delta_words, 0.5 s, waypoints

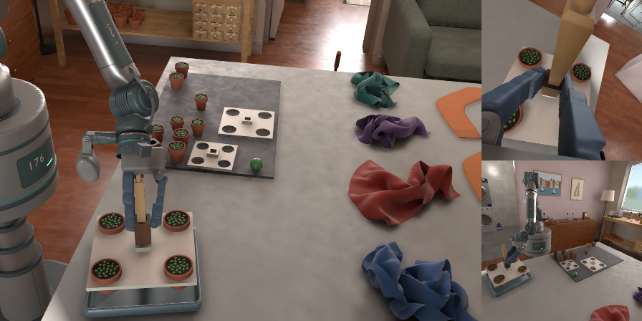R -166 697 769, 8 67 -74, -99 -1 -12, 28. Base. Camera 1679, 3 57 82, 100 -5 0

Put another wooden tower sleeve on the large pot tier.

R right 1 down 6 away 1 ccw 1 open 12 B500500500
